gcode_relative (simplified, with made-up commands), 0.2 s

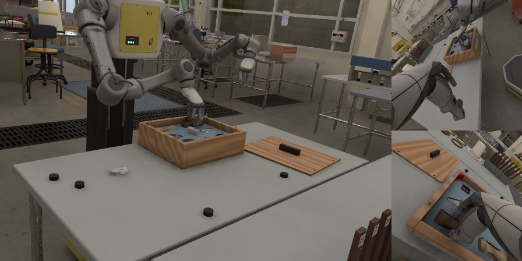R 465 79 91, -13 0 -99, 99 0 -13, 30, tips 15 27 134, 26 74 135, 7 74 136, -11 44 71. L 376 484 212, 0 0 -100, -58 82 0, 23, tips 15 -24 123, 17 -78 124, 7 -47 80, -11 -43 71. Base. Camera 1586 -978 529, -69 66 -30, 67 74 10

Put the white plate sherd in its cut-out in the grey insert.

T1 G91 G1 X-0.1 Y-0.2 Z14.1
T2 G91 G1 X0.0 Y0.0 Z0.0 A0.0 B0.0 C0.0 S23.1
